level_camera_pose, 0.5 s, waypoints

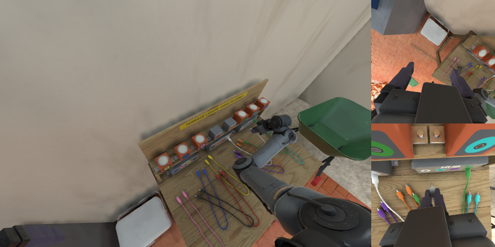R 463 689 480, -13 92 38, 77 -15 62, 12. L -265 301 -67, 0 100 0, 53 0 85, 94. Base. Camera 779, 0 79 62, 100 0 0
R616672370487592538577485562012 L434575233500600500553500585094 B500500500

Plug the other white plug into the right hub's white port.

R610681370494591542582481554000 L434575233500600501553500585094
